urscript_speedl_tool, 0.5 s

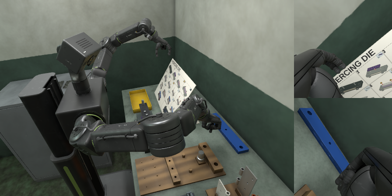R 247 579 574, 6 99 -15, 93 0 37, 0, tips 18 37 68, 14 40 105, 5 37 63, -8 33 55, -19 33 50. L 70 346 1031, 0 100 0, -98 0 -19, 65, tips 13 0 104, 20 -78 105, 5 -78 105, -8 -34 56, -18 -33 50. Base. Camera 680, -5 54 84, 100 9 0

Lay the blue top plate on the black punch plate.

speedl(in_tool([-0.110, 0.170, 0.058, -0.03, -0.12, -0.21]), a=5) # right
rq_move(255) # right
set_thumb([0.000, 0.000, 0.000]) # right
set_index([0.000, 0.000, 0.000]) # right
set_middle([0.000, 0.000, 0.000]) # right
set_ring([0.000, 0.000, 0.000]) # right
set_little([0.000, 0.000, 0.000]) # right
speedl(in_tool([0.000, 0.000, 0.000, 0.00, 0.00, 0.00]), a=5) # left
rq_move(49) # left
set_thumb([0.000, 0.000, 0.000]) # left
set_index([0.000, 0.000, 0.000]) # left
set_middle([0.000, 0.000, 0.000]) # left
set_ring([0.000, 0.000, 0.000]) # left
set_little([0.000, 0.000, 0.000]) # left
set_base([0.000, 0.000, 0.000])
